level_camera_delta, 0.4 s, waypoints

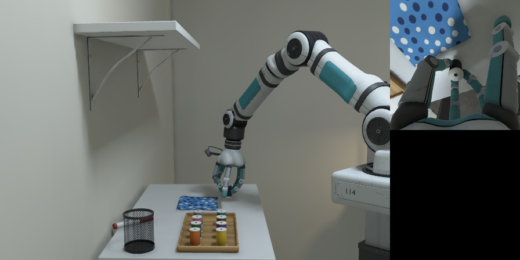R 114 414 1659, -10 100 1, 99 10 9, 23, tips 0 -22 147, 100 -32 140, 11 17 147, -10 13 146, -100 -32 140. Camera 1410, 0 12 99, 100 2 0

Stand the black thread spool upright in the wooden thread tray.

R490456447500480500485t500505498i497501501m498493497r501497498l503501501
